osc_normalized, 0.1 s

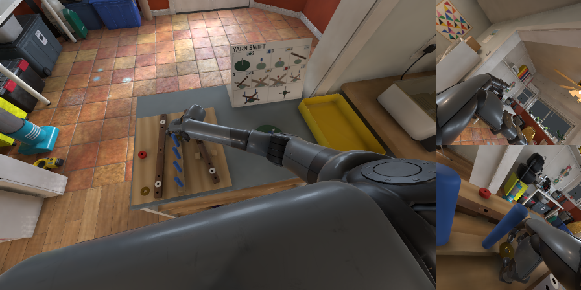R 562 80 14, 1 1 -100, 53 84 1, 18, tips 17 22 108, 26 69 109, 6 44 67, -13 41 59. L 437 461 692, 99 -13 1, -13 -96 -24, 96, tips 17 13 122, 29 -106 123, 6 -107 125, -18 -107 121. Base. Head -13 62. Camera 114 -15 697, 46 -11 -88, -23 -97 0

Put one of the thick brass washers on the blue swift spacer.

[-0.007, -0.031, 0.082, 0.001, 0.001, -0.015, 0.92, 0.000, 0.000, 0.000, 0.000, 0.000, 0.000, 0.000, 0.000, 0.000, 0.000, 0.000, 0.000, 0.000, 0.000, 0.000, 0.000, 0.000, 0.000, -1.00, 0.000, 0.000, 0.000, 0.000, 0.000, 0.000, 0.000, 0.000, 0.000, 0.000, 0.000, 0.000, 0.000, 0.000, 0.000, 0.000, 0.000]
